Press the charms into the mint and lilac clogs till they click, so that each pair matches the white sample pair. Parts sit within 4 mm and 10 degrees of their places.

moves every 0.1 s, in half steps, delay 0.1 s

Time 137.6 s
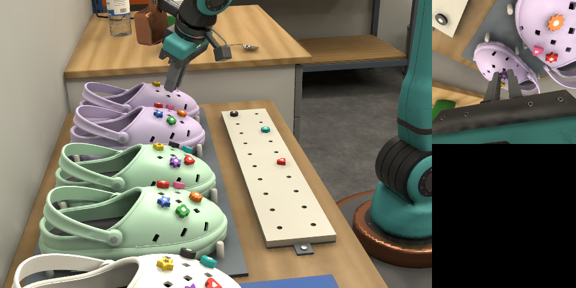C525 R475587514465589529454510412016

hold
R497508504
R495518507500498500500
R491524509
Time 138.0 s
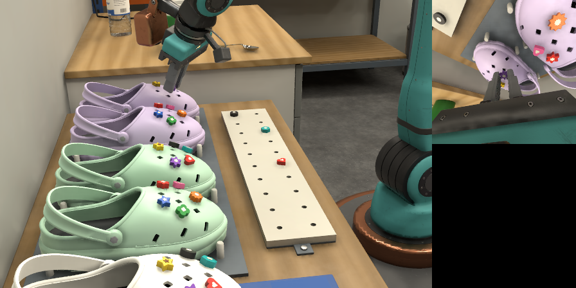C525 R475588515465589529454510412016

R493520508
hold
hold
hold
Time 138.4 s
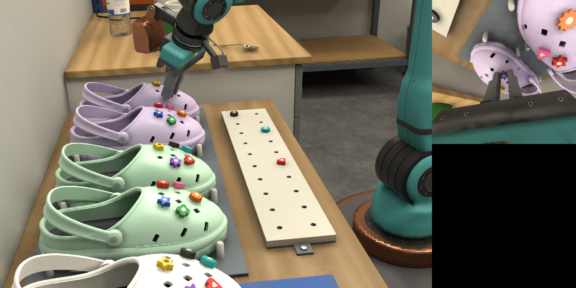C525 R473592516465589529454511412016

R501498502500500500510
R501498502500500500507
hold
hold
R503496501
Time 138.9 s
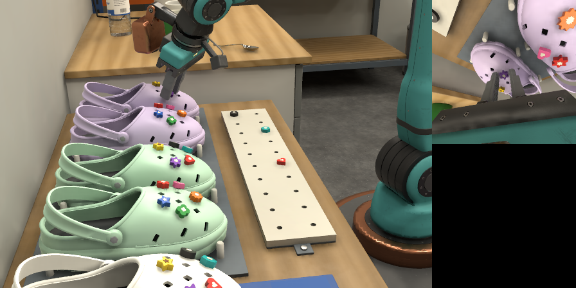C525 R473592516465589529454511412023

R505488497
R509482495
R507482496
hold
